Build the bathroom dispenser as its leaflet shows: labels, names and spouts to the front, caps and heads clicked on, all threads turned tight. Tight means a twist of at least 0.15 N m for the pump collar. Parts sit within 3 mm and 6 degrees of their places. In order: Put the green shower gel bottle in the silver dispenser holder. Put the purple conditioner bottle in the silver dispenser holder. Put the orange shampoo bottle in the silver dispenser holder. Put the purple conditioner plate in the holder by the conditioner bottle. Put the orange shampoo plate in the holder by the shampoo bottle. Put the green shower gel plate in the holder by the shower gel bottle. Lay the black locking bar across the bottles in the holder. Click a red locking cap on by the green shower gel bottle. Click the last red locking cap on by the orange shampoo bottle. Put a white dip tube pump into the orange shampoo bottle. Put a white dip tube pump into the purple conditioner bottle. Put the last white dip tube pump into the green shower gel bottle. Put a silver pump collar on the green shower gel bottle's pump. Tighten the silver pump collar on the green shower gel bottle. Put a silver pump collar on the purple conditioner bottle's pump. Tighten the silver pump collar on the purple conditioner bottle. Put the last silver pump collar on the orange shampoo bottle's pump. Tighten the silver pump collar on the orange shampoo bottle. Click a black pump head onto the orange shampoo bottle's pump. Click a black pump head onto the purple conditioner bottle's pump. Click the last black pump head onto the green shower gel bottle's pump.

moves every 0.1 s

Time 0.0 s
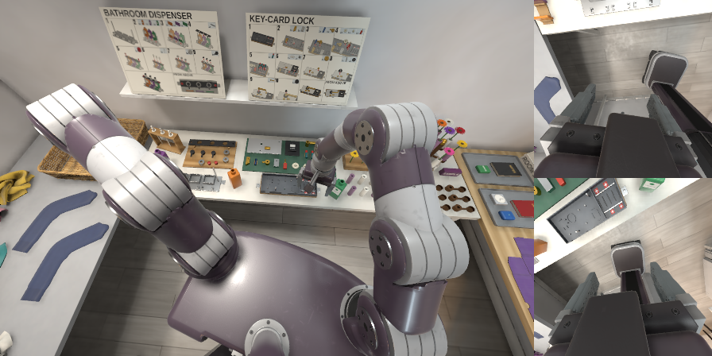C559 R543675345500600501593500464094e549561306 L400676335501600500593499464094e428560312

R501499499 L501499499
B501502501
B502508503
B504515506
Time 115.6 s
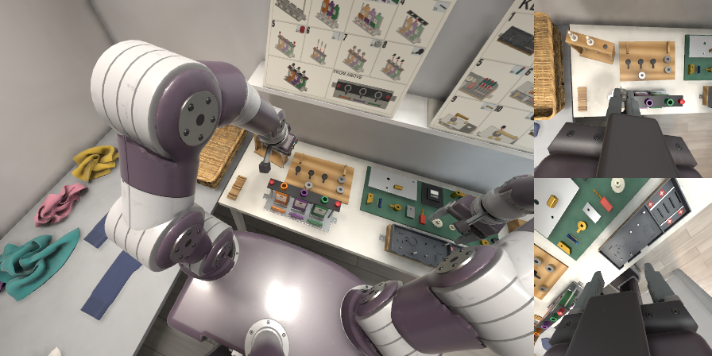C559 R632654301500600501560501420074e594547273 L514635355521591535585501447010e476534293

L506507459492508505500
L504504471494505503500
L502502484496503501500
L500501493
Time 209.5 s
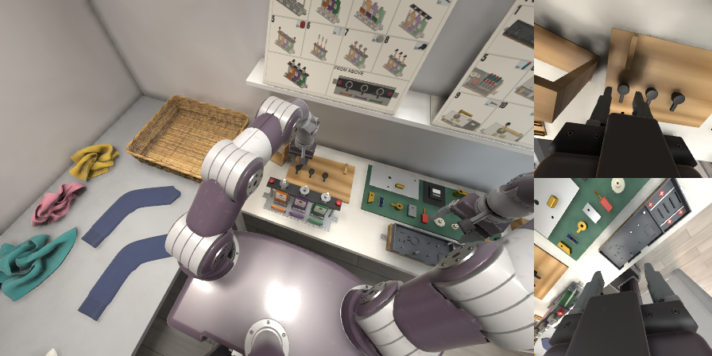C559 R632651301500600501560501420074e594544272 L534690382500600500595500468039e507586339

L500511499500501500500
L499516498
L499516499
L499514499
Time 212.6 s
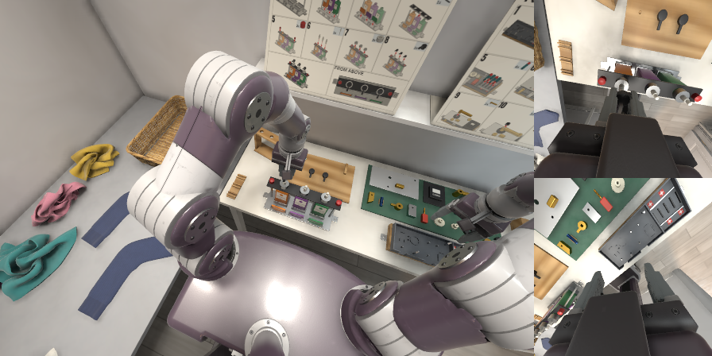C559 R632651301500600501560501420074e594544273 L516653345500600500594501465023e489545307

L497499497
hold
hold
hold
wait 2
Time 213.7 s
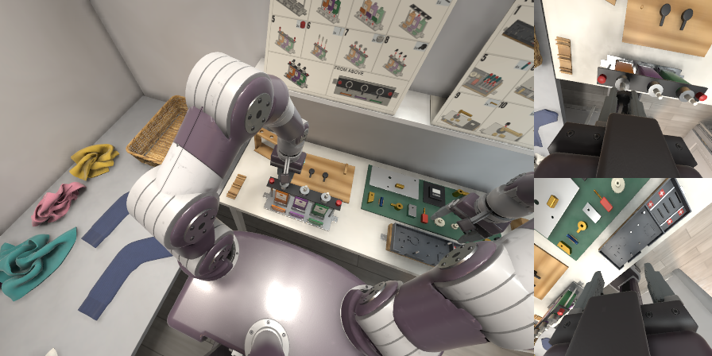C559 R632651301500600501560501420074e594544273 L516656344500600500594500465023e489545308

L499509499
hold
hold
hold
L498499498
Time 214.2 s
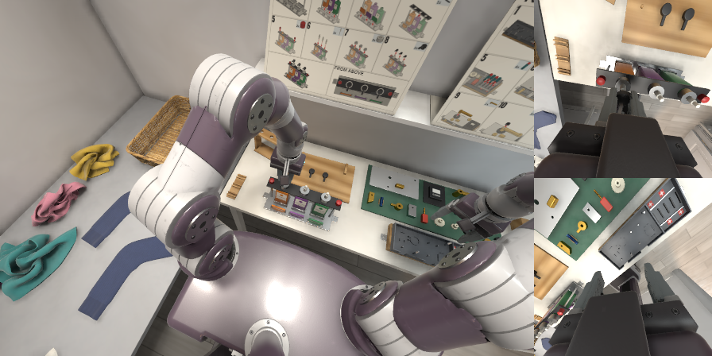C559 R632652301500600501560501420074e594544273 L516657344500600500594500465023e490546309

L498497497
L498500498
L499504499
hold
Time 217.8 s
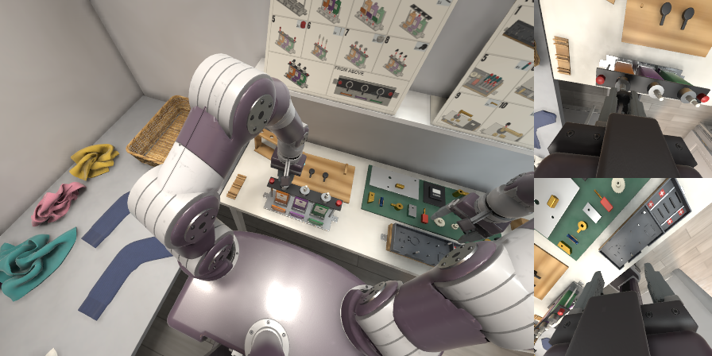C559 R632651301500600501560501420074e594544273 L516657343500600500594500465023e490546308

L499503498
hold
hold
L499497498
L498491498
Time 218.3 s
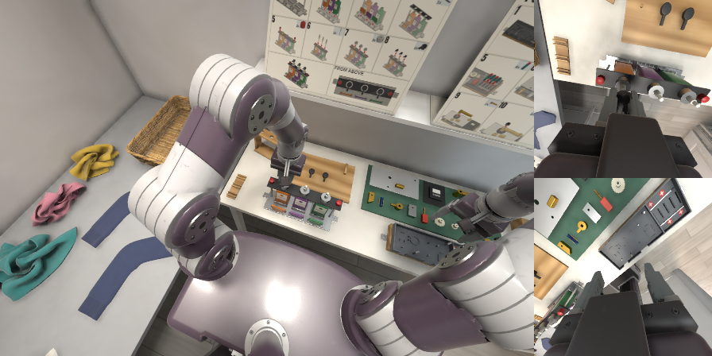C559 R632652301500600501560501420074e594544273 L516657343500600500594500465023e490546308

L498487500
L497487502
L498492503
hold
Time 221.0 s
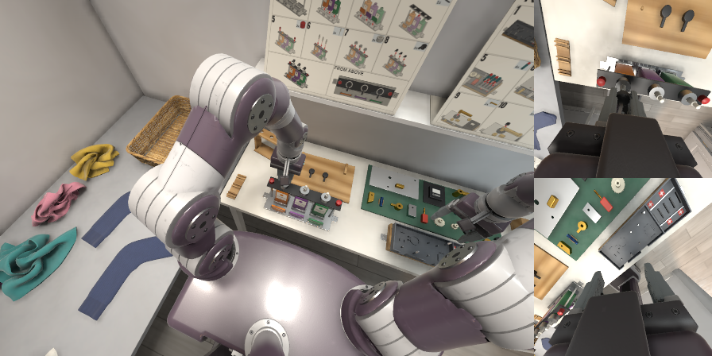C559 R632651301500600501560501420074e594544273 L516658344500600502594501465023e490546309

L499504499
hold
hold
L499499499
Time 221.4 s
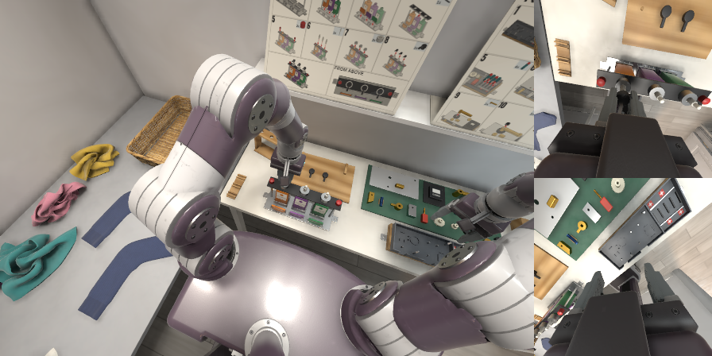C559 R632651301500600501560501420074e594544273 L516658344500600502594501465023e490546309

L498497498
L499499499
L499503499
hold
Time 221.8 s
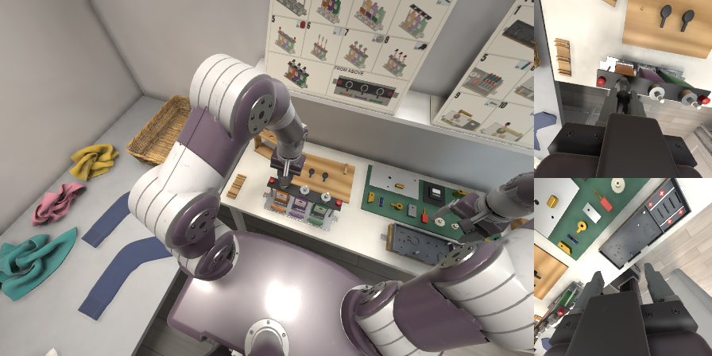C559 R632651301500600501560501420074e594544273 L516658344500600502594501465023e490546309

hold
L499503499
hold
L499502499
L499499500
L499497501
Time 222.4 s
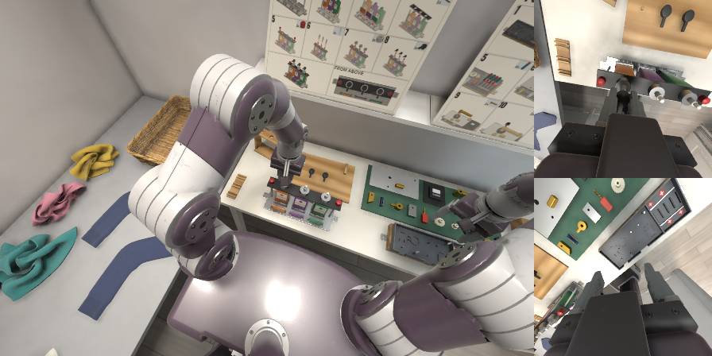C559 R632651301500600501560501420074e594544273 L516658344500600502594501465023e490546309

L499499500
L499503499
hold
L499504499
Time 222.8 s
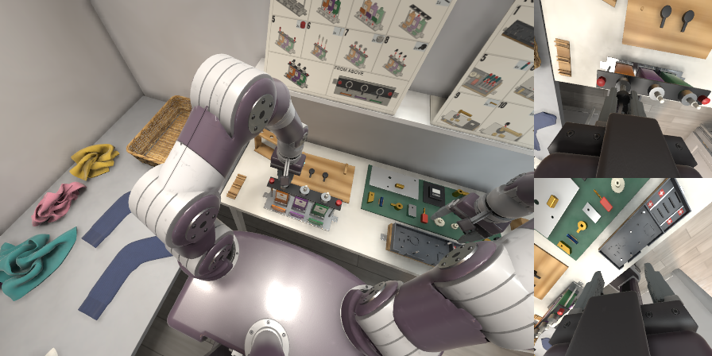C559 R632651301500600501560501420074e594544273 L516658345500600502594501465023e490546309

hold
hold
L498499498
L498497496
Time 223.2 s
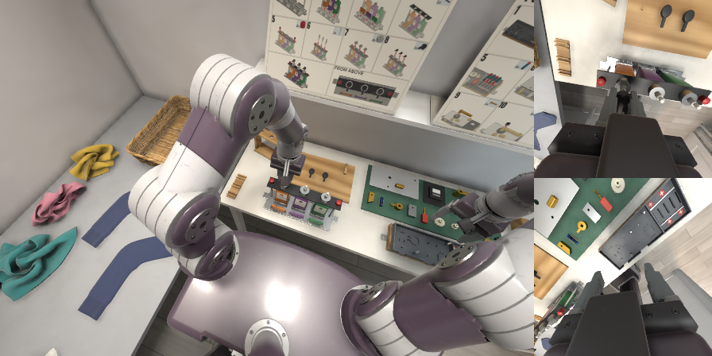C559 R632652301500600501560501420074e594544273 L516658344500600502594501465023e490546309

L498499497
L499503498
hold
L498503499
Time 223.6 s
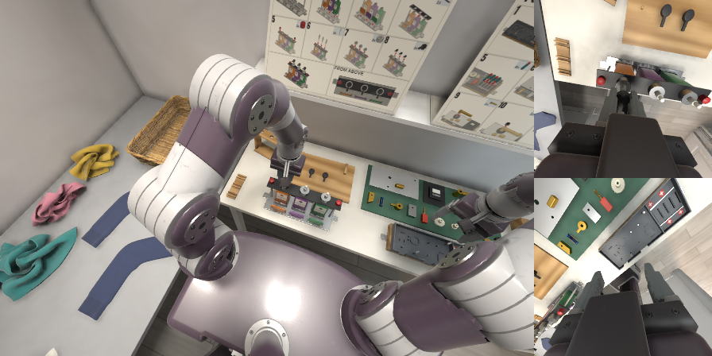C559 R632651301500600501560501420074e594544273 L516658344500600502594501465023e490546309

hold
hold
L498499500
L498497500
L498499501
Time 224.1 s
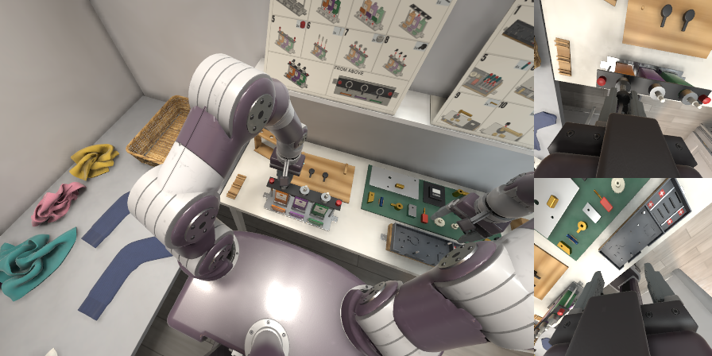C559 R632651301500600501560501420074e594544273 L515658344500600501594501465023e490546308

L498503500
hold
L499503499
hold
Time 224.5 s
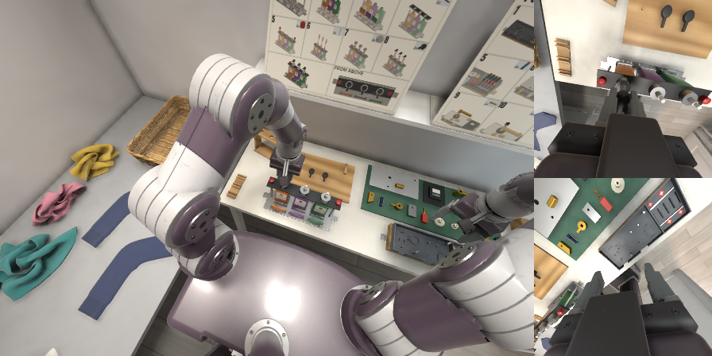C559 R632651301500600501560501420074e594544273 L515658345500600502594501465023e490546309

hold
L500499498
L502497498
L501499498
L500503499
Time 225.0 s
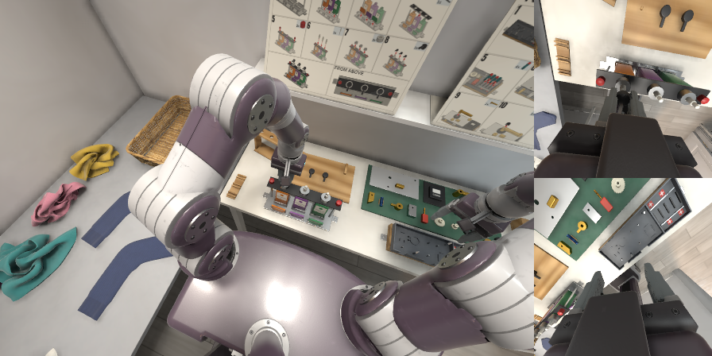C559 R632651301500600501560501420074e594544273 L516657344500600502594501465023e490546308

L499504499
L499504499
hold
hold
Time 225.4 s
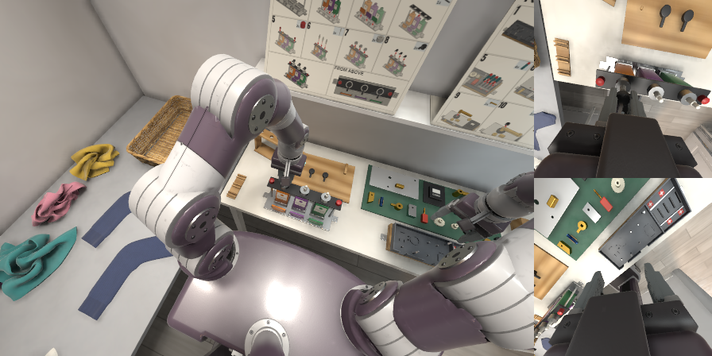C559 R632651301500600501560501420074e594544273 L516658344500600502594501465023e491546309

L498497499
L498492499
L498487500
L497487501
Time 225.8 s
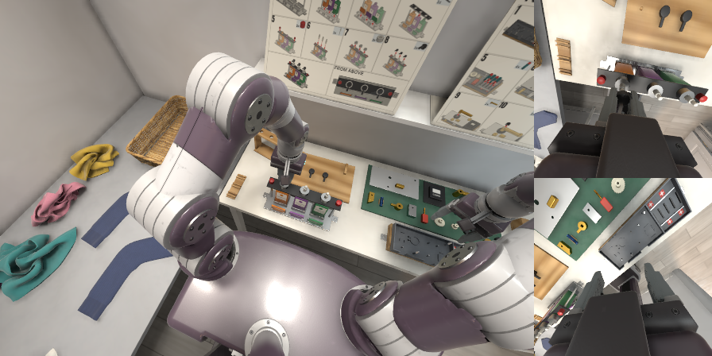C559 R632651301500600501560501420074e594544272 L516655344500600502594501465023e489545307

hold
L498497500
hold
hold
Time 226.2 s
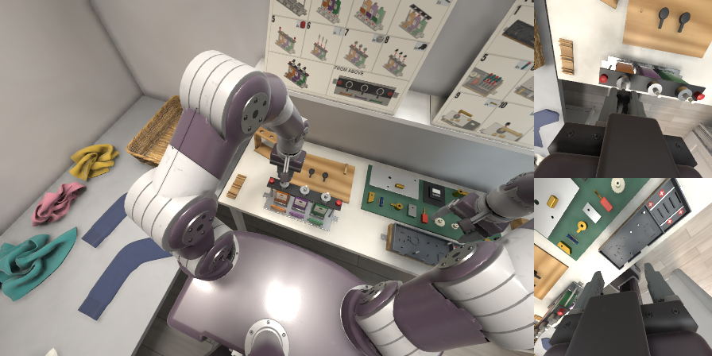C559 R632651301500600501560501420074e594544273 L515653344500600501594501465023e488544307

hold
hold
hold
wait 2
L500505499500501499500
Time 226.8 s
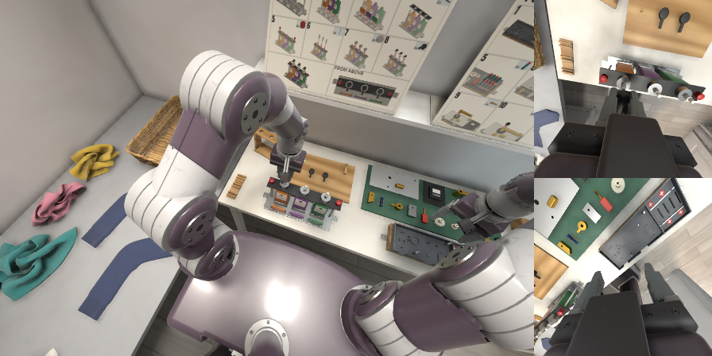C559 R632651301500600501560501420074e594544273 L515653344500600502594501465023e488544306

L500510498
L499511498
L499509499
L499505499501500500500
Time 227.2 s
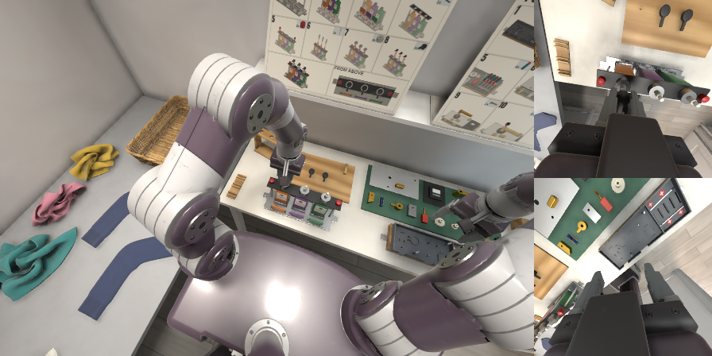C559 R632651301500600501560501420074e594544273 L516658344500600502593500464023e490546308

hold
hold
hold
L499499500
L499498500
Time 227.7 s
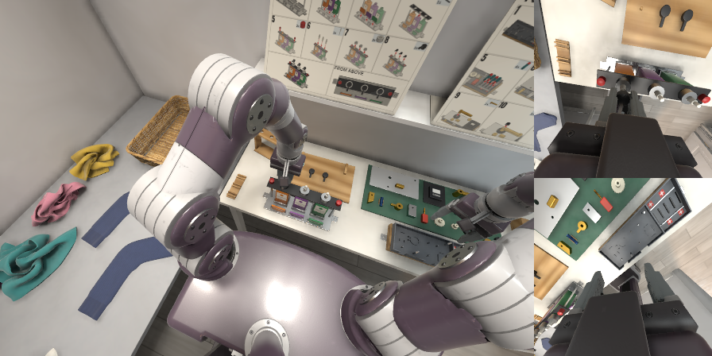C559 R632652301500600501560501420074e594544273 L516657344500600502593501464023e490546308

L499501500
L499504499
L499504499
L499504499
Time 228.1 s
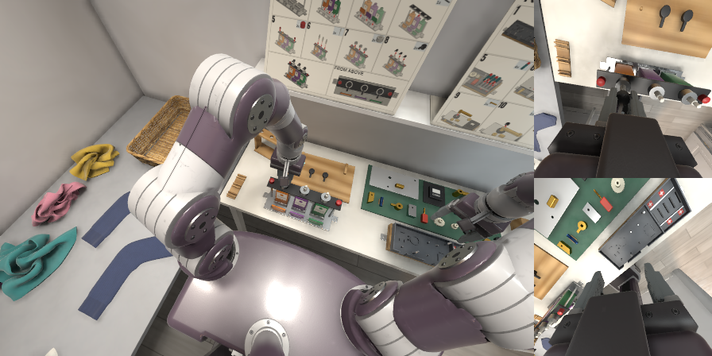C559 R632651301500600501560501420074e594544273 L516658344500600502593501464023e490546309

hold
hold
L499499500
L500497501
L500499501
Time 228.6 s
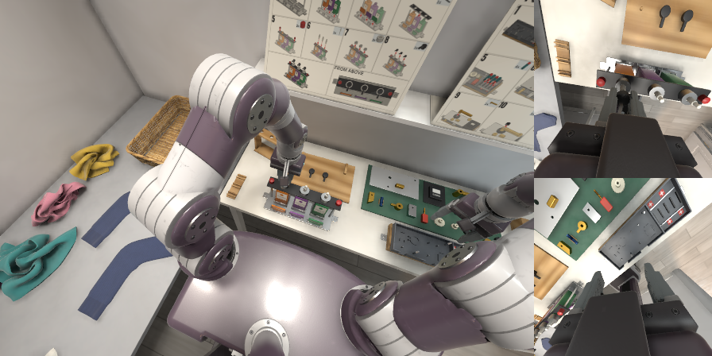C559 R632651301500600501560501420074e594544273 L516658344500600502593501464023e490546308

L499503500
hold
L499504499
hold
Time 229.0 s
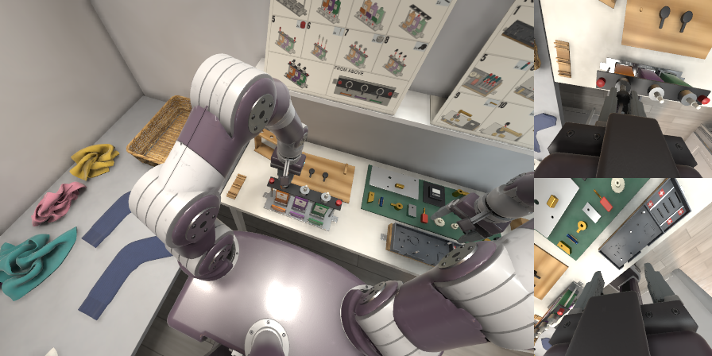C559 R632651301500600501560501420074e594544273 L516658345500600502593501464023e490546309

hold
L498499497
L497497496
L498499497
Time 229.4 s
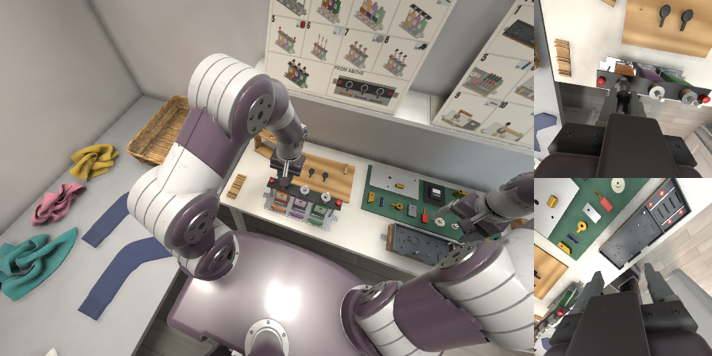C559 R632651301500600501560501420074e594544273 L516658344500600502593501464023e490546308

L499503499
L499503499
hold
L499503499
hold
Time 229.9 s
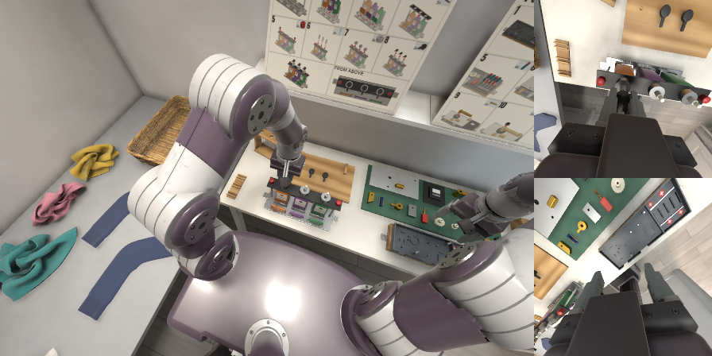C559 R632651301500600501560501420074e594544273 L516658344500600502593501464023e490546309

hold
L498499500
L498497501
L498499501
L499503500
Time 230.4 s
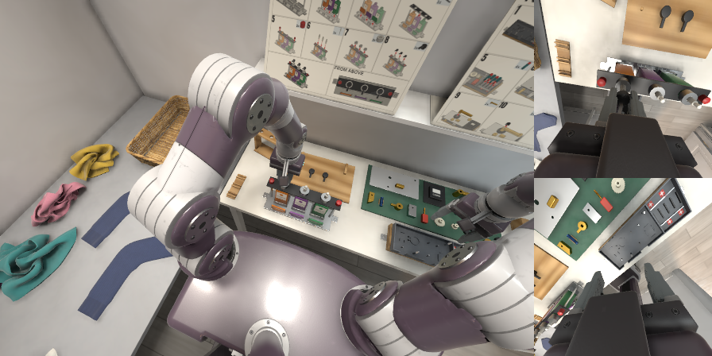C559 R632651301500600501560501420074e594544273 L515658344500600502593500464023e490546308

hold
L499503499
hold
hold
L500499499
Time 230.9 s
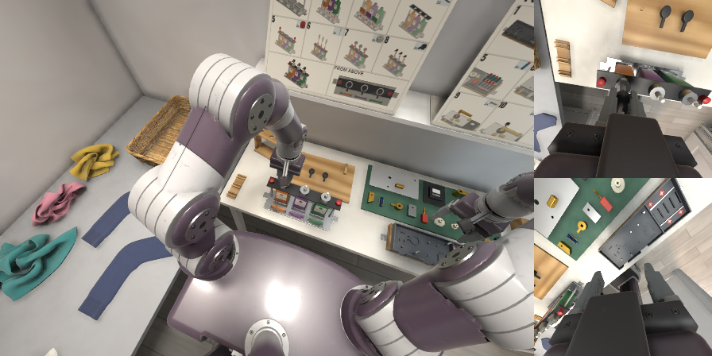C559 R632651301500600501560501420074e594544273 L516658344500600502593501464023e490546309

L502497498
L502499498
L500503499
L499504499
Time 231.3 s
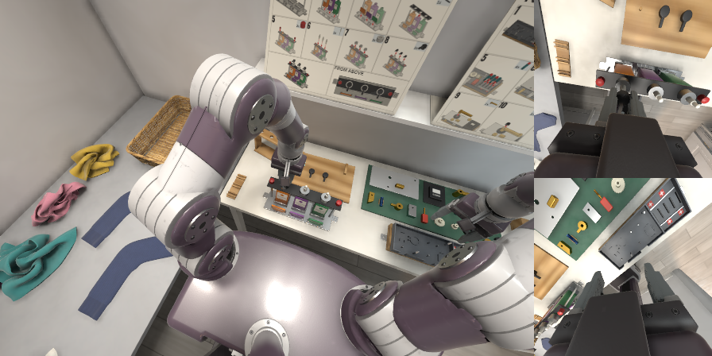C559 R632651301500600501560501420074e594544273 L516658344500600502593501464023e490546309

hold
hold
L499497499
L499492499
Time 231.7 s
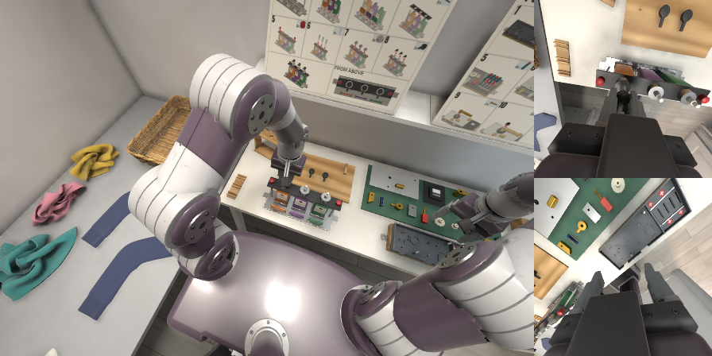C559 R632652301500600501560501420074e594544273 L516657344500600502593501464023e490546308

L498487500
L497487500
L497492500
hold
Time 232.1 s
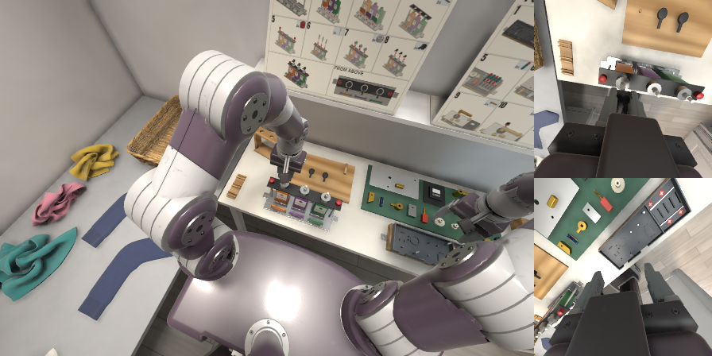C559 R632651301500600501560501420074e594544273 L516653344500600502593500464023e488544306

hold
hold
L499499499
hold
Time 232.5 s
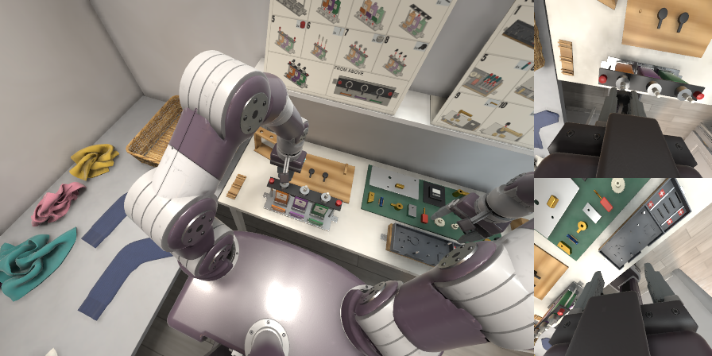C559 R632651301500600501560501420074e594544273 L516653344500600502593501464023e488544306

hold
hold
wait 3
L499505500
L499510501
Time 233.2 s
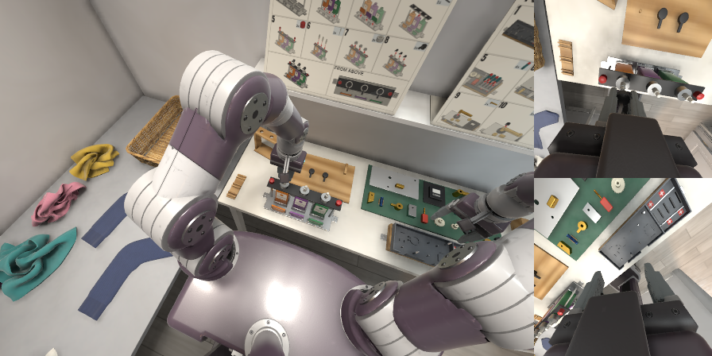C559 R632651301500600501560501420074e594544273 L516654344500600502593501464023e489544307

L499512500
L500509500
L499505499
hold
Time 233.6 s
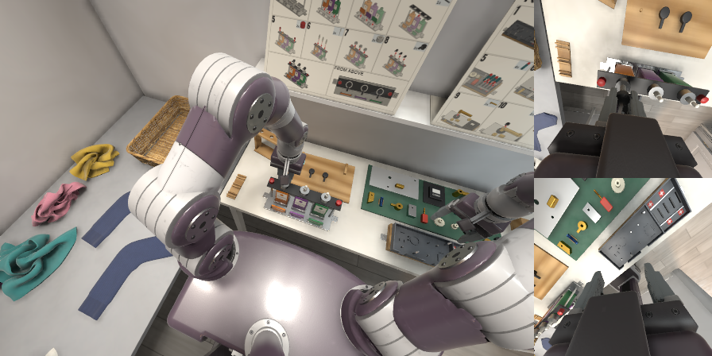C559 R632651301500600501560501420074e594544273 L516657345500600502593501464023e490546309

hold
hold
L499501498
L498498497
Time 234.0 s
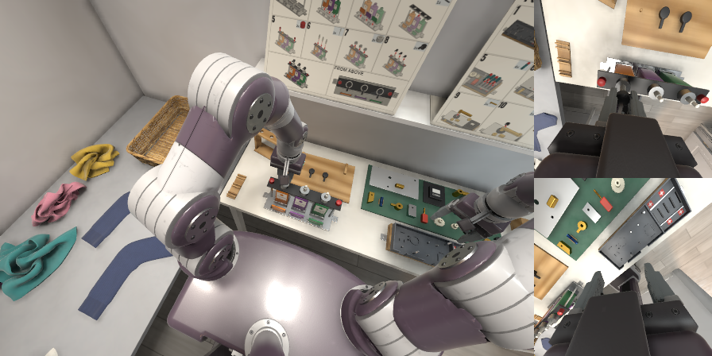C559 R632652301500600501560501420074e594544273 L516657345500600502593501464023e490546308

L498500498
L499504499
hold
hold
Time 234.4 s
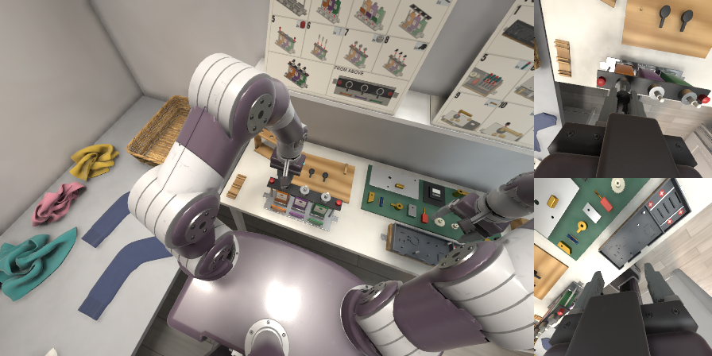C559 R632651301500600501560501420074e594544273 L516658344500600502593501464023e490546309

hold
L499504499
L499508499
L499510499
L499511499
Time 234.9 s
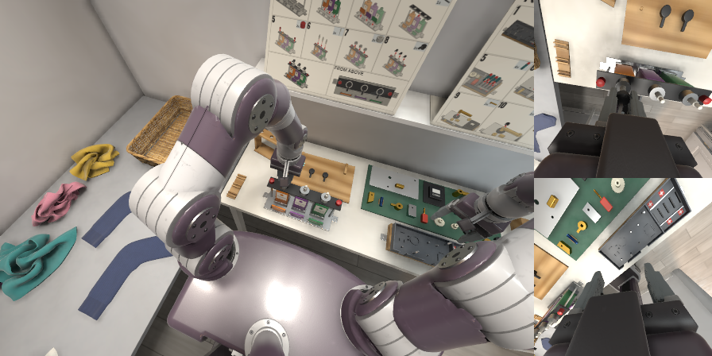C559 R632651301500600501560501420074e594544273 L516659345500600502593501464023e491547310

hold
L498507499
hold
hold
L499502499
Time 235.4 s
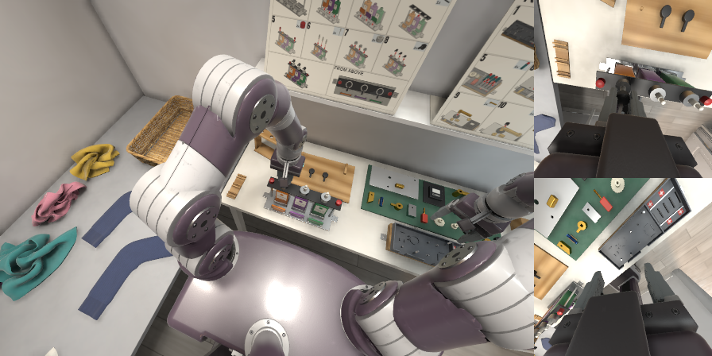C559 R632651301500600501560501420074e594544273 L516659345500600503593501464023e491547310

L499498499
L499497499
hold
hold
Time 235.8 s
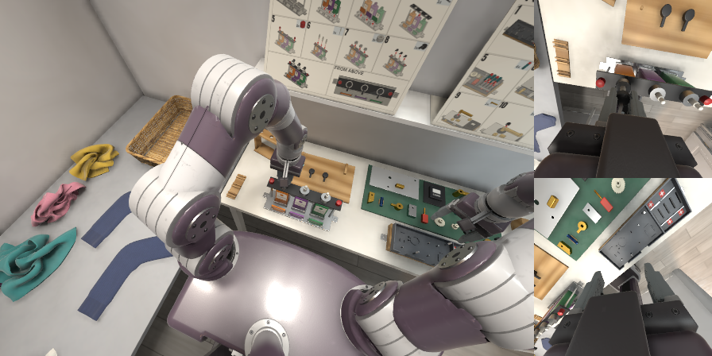C559 R632651301500600501560501420074e594544272 L516659344500600502593501464023e490547309

L499498499500500500513
hold
hold
hold
hold
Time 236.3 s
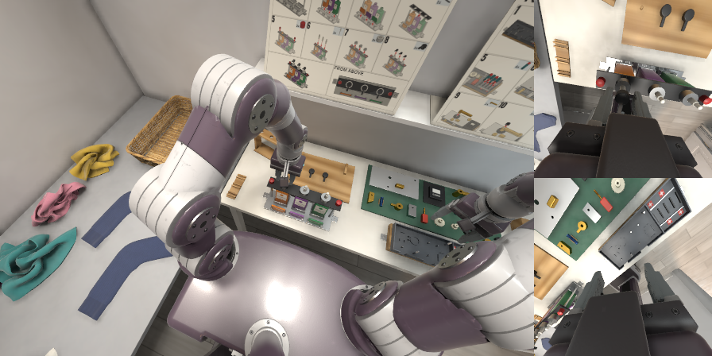C559 R632651301500600501560501420074e594544273 L516659344500600502593501464036e490546309

hold
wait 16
L499491499
L501483500
L515483506499499500500
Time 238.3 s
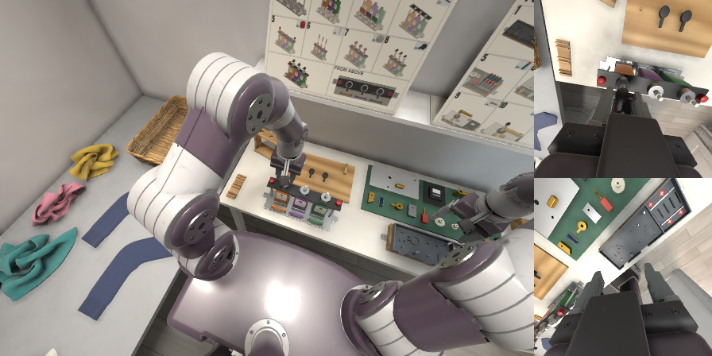C559 R632651301500600501560501420074e594544272 L516655344500600502593501464036e489545307

L531489513499499500504
L543496517499499500500
L548502520499499500500
L543513523499499499500
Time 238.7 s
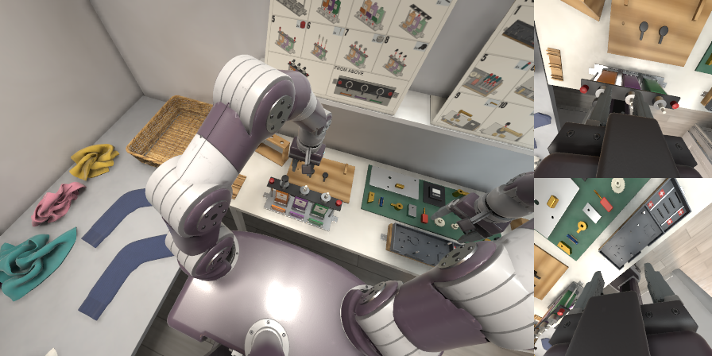C559 R632652301500600501560501420074e594544273 L532653351499600500594501466040e498549313

L535525527499499499500
L523536528
L514544528
L510547529
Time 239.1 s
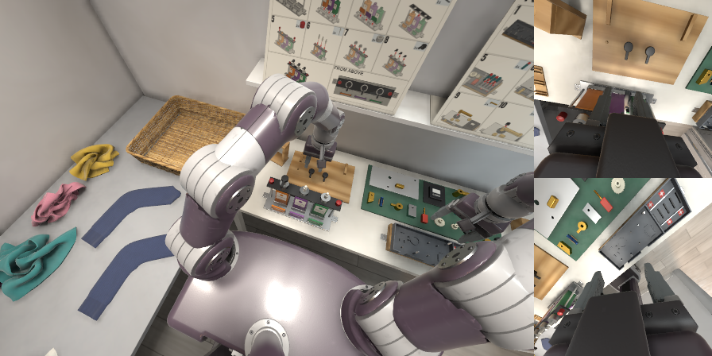C559 R632651301500600501560501420074e593544272 L543667362499600498594500466040e508564324

L509547529
L508543527
L508540524
L506530518
